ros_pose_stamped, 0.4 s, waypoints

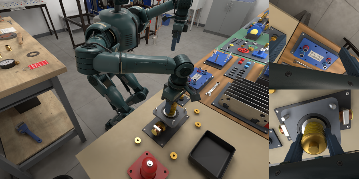R 485 -357 902, 1 1 -100, -34 -94 -1, 42. L 395 10 1022, 0 0 -100, 0 100 0, 110. Base. Camera 507 -779 1354, -31 67 -67, 90 43 1
right_pose: {position: {x: 0.4854, y: -0.3574, z: 0.9017}, orientation: {x: -0.985, y: 0.174, z: -0.003, w: 0.006}}
right_gripper: {position: 0.0425}
left_pose: {position: {x: 0.3953, y: 0.0097, z: 1.0219}, orientation: {x: -0.001, y: 1.000, z: 0.000, w: 0.000}}
left_gripper: {position: 0.1100}
base: {forward: 0.0000, left: 0.0000, turn_left: 0.000}

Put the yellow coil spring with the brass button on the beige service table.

right_pose: {position: {x: 0.4854, y: -0.3574, z: 0.9417}, orientation: {x: -0.976, y: 0.216, z: -0.002, w: 0.005}}
right_gripper: {position: 0.0325}
left_pose: {position: {x: 0.3950, y: 0.0091, z: 1.0221}, orientation: {x: -0.001, y: 1.000, z: 0.000, w: 0.000}}
